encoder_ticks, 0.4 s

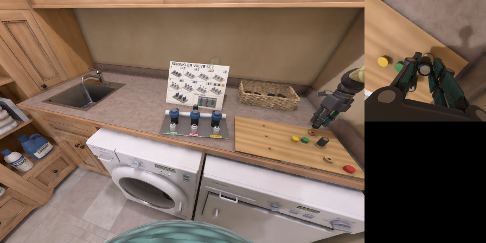R joints 144 32 -15 82 -18 -55 -26, 737 -662 106, 0 0 -100, 9 -100 0, 27. Torso joints 660. Base. Camera 135 7 558, 76 7 -65, 10 -100 0
3690,2407,1875,2979,1840,1420,1747,27,660,0,0,2048

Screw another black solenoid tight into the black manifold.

3722,2406,1970,3029,1757,1396,1518,0,660,0,0,2048
